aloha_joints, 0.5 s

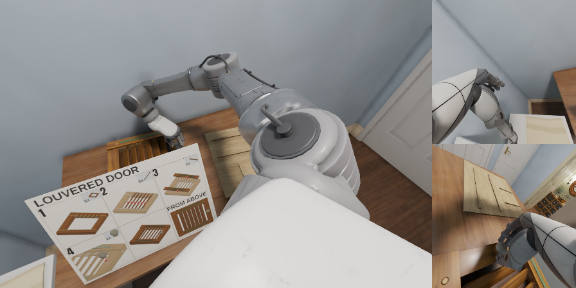R joints 59 54 -76 63 -88 104 8, 549 -382 64, 0 0 -100, -98 -21 0, 23, tips 15 29 134, 26 69 135, 6 68 135, -11 46 60. L joints 83 79 -38 118 87 -98 58, 582 304 579, 0 0 -100, -100 0 0, 104, tips 9 10 133, 25 -112 135, 6 -113 135, -11 -113 131. Torso joints 869. Base. Head -54 50. Camera 102 -63 684, 38 -52 -77, -81 -59 0
[1.456, 1.380, -0.665, 2.064, 1.514, -1.712, 1.011, 1.00, 0.009, 0.010, 0.133, 0.025, -0.112, 0.135, 0.006, -0.113, 0.135, -0.011, -0.113, 0.131, 1.025, 0.942, -1.321, 1.097, -1.543, 1.817, 0.137, 0.22, 0.015, 0.029, 0.134, 0.026, 0.069, 0.135, 0.006, 0.068, 0.135, -0.011, 0.046, 0.060, 0.869, 0.000, 0.000, 0.000, -0.941, 0.870]

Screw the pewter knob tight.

[1.456, 1.379, -0.666, 2.063, 1.514, -1.712, 1.010, 1.00, 0.009, 0.010, 0.133, 0.025, -0.112, 0.135, 0.006, -0.113, 0.135, -0.011, -0.113, 0.131, 1.031, 0.942, -1.333, 1.116, -1.565, 1.815, 0.102, 0.24, 0.015, 0.028, 0.134, 0.026, 0.070, 0.135, 0.006, 0.070, 0.136, -0.011, 0.045, 0.061, 0.869, 0.000, 0.000, 0.000, -0.939, 0.869]
